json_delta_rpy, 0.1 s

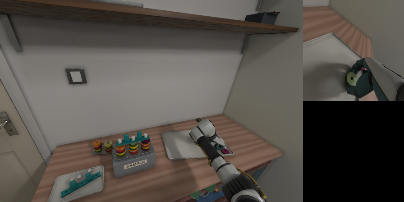R 372 -695 20, 0 1 -100, -36 -93 0, 39, tips 15 18 124, 24 72 125, 6 73 125, -10 40 66, -21 39 59. Base. Camera 110 -54 622, 76 -48 -44, -52 -86 4

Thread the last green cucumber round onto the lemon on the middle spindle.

{"arm": {"position": {"x": 3.1, "y": 2.7, "z": 11.8}, "rotation": {"roll": -0.1, "pitch": -0.2, "yaw": 0.5}, "grip": 0.40, "thumb": {"thumb_x": 0.0, "thumb_y": 2.2, "thumb_z": 0.1}, "index": {"index_x": 0.0, "index_y": -2.0, "index_z": 0.1}, "middle": {"middle_x": 0.5, "middle_y": 1.2, "middle_z": 0.1}}}
